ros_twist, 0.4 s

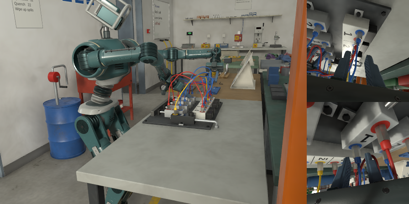R 446 191 88, 51 51 -69, -71 71 -1, 28. L 573 360 157, 1 -62 -79, 100 2 0, 28. Base. Camera 836 -1325 469, -36 90 -26, 93 37 -3

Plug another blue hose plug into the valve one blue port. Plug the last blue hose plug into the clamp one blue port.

right_twist: {linear: {x: -0.046, y: -0.045, z: 0.115}, angular: {x: 0.00, y: 0.00, z: 0.00}}
right_gripper: {position: 0.028}
left_twist: {linear: {x: 0.002, y: 0.040, z: 0.025}, angular: {x: 0.00, y: 0.00, z: 0.23}}
left_gripper: {position: 0.028}
cmd_vel: {linear: {x: 0.000, y: 0.000}, angular: {z: 0.000}}
